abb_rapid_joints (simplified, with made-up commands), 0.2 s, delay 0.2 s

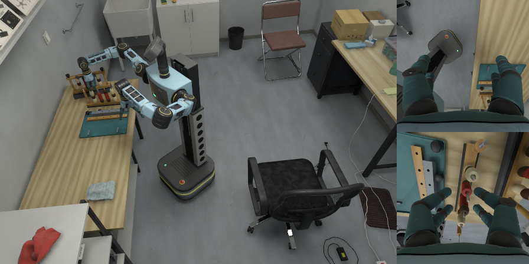R joints 48 102 -53 86 -82 86 -78, 343 -613 970, -1 -1 -100, -44 -90 1, 38, tips 19 -27 131, 19 27 131, -19 28 130, -19 -28 131. L joints 115 27 -82 109 -63 100 50, 349 37 1126, 0 0 -100, 81 -59 0, 112, tips 19 66 131, 19 -66 131, -19 -66 131, -19 66 131. Torso joints 684. Base. Camera 784 1250 2262, -41 -54 -74, -76 65 -5
T_ROB_R: MoveAbsJ [47.8,102.2,-53.0,85.6,-82.0,86.4,-77.9], v10, fine, tool0;
T_ROB_R: g_MoveTo 38.2;
T_ROB_R: Set_thumb [18.6,-27.4,130.9];
T_ROB_R: Set_index [18.6,27.1,130.7];
T_ROB_R: Set_middle [-18.6,28.1,130.5];
T_ROB_R: Set_ring [-18.6,-27.7,130.6];
T_ROB_L: MoveAbsJ [114.5,26.7,-82.0,109.2,-62.7,99.7,50.4], v10, fine, tool0;
T_ROB_L: g_MoveTo 111.7;
T_ROB_L: Set_thumb [18.5,66.1,131.0];
T_ROB_L: Set_index [18.6,-66.1,131.0];
T_ROB_L: Set_middle [-18.6,-66.1,131.0];
T_ROB_L: Set_ring [-18.6,66.1,131.0];
Set_torso [683.5];
Set_base [0.0,0.0,0.0];

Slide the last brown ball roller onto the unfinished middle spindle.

T_ROB_R: MoveAbsJ [49.7,116.2,-59.7,109.5,-76.6,80.2,-85.9], v500, fine, tool0;
T_ROB_R: Set_thumb [18.6,-27.7,130.8];
T_ROB_R: Set_index [18.6,27.0,130.8];
T_ROB_R: Set_middle [-18.6,27.7,130.4];
T_ROB_R: Set_ring [-18.6,-28.3,130.5];
T_ROB_L: MoveAbsJ [114.5,26.7,-82.1,109.1,-62.8,99.7,50.3], v10, fine, tool0;
